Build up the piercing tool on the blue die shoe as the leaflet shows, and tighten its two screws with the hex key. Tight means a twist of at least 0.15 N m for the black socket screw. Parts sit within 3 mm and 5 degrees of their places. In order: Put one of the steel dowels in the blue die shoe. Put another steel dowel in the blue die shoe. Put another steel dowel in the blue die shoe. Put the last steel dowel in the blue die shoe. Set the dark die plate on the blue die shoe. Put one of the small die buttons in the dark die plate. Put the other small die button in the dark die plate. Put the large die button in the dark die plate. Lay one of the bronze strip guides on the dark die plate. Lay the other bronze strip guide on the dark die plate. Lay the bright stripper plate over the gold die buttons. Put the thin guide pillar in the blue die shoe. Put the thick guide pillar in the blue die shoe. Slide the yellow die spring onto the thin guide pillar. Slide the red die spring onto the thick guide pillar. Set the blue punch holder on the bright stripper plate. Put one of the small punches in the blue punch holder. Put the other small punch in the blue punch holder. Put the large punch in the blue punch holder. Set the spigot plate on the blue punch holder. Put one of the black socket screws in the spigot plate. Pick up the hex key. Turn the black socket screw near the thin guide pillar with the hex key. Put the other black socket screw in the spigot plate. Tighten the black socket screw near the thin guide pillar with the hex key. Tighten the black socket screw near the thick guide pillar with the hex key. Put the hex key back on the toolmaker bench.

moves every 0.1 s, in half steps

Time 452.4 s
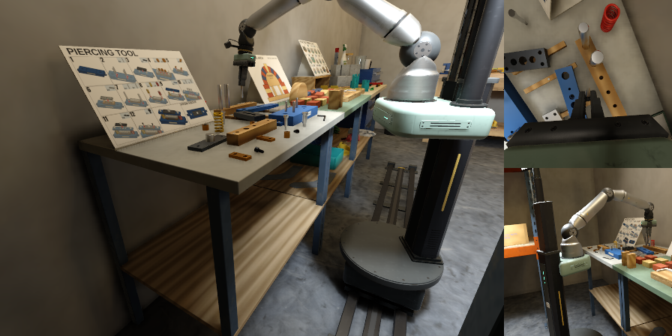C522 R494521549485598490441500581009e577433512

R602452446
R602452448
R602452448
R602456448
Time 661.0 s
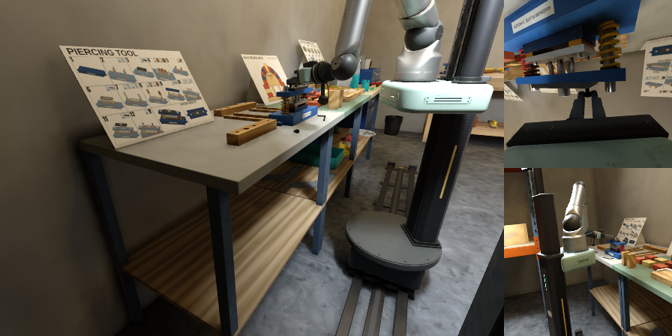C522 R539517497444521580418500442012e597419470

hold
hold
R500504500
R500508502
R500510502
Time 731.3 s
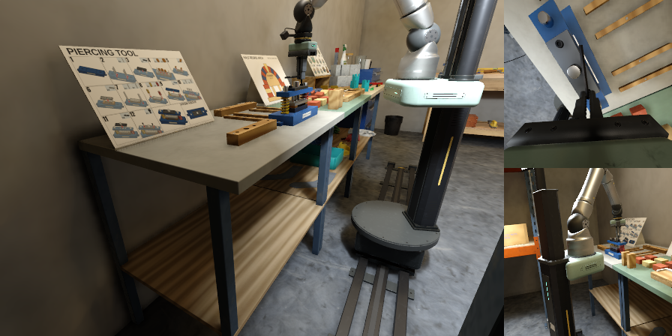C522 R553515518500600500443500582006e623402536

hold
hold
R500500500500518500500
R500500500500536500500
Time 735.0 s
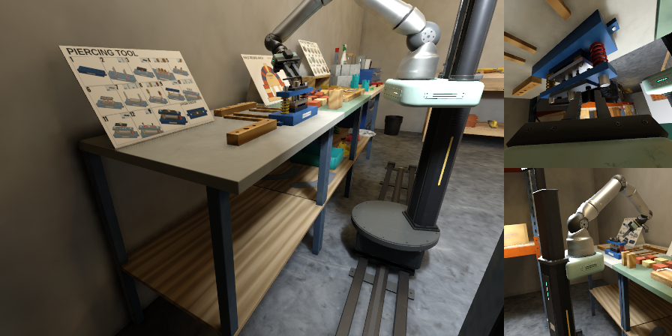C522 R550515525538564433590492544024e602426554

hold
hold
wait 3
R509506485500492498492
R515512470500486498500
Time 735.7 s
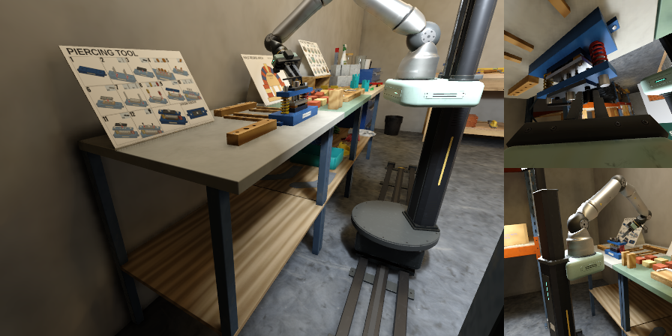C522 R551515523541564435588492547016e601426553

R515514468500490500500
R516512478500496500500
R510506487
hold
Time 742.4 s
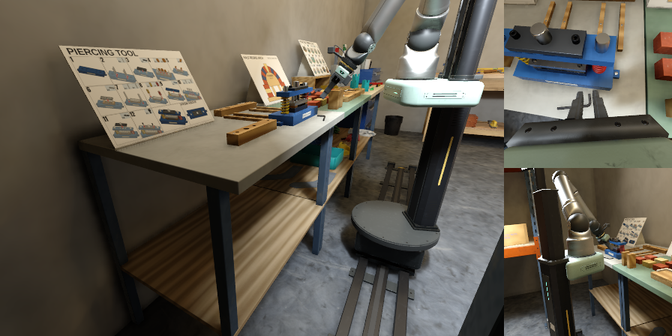C522 R575533514445582518533501594017e650409480

R501396496493500481500
R500394500493500481500
R500394498495500479500
R500396498495500479500
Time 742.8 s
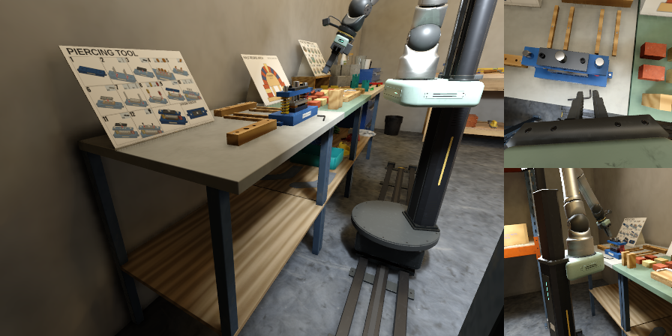C522 R575510514458590514533501595017e661390509

R500412498495502483500
R500436498496502489500
R499462496497500493500
R498486498
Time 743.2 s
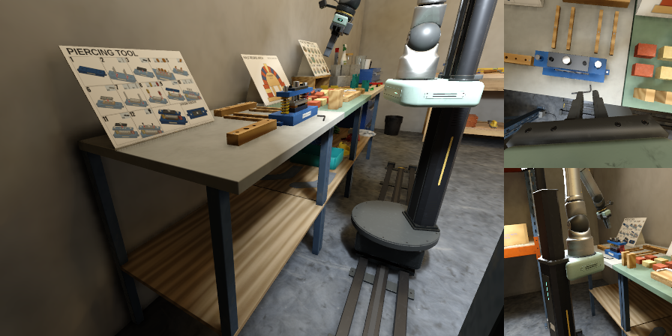C522 R575494513467594510533501594017e666386523

R500498500500500498500
hold
hold
hold
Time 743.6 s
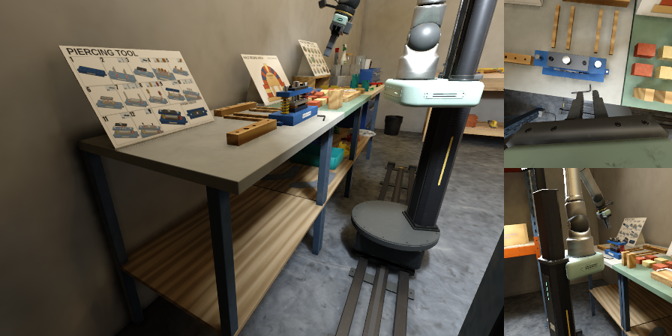C522 R575494513468594511533501594017e666386523

hold
hold
hold
hold
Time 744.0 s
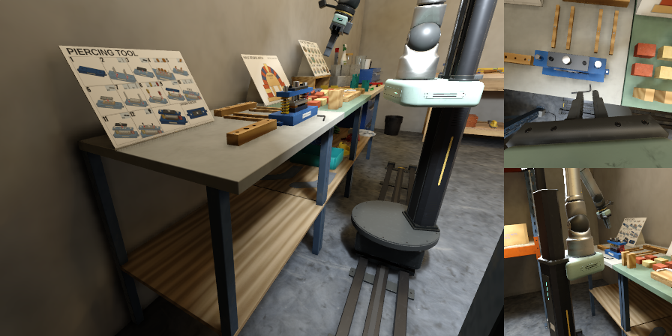C522 R575494513468594511533501594017e666386523

hold
hold
hold
hold
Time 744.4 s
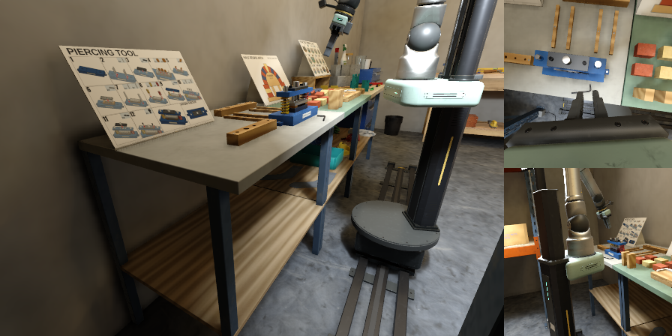C522 R575494513468594511533501594017e666386523

done
